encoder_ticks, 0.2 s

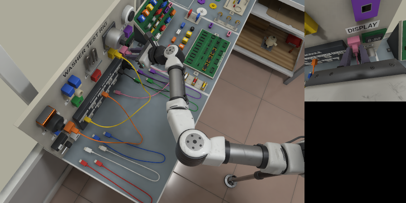R joints -44 87 99 91 -31 -62 98, 965 39 192, 79 22 -57, 27 -96 0, 26. Torso joints 684. Camera 544 465 1095, 21 -34 -92, -72 -69 9
1545,3039,3180,3082,1691,1337,3163,26,684

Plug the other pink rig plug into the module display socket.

1502,3053,3172,3190,1691,1276,3135,0,684
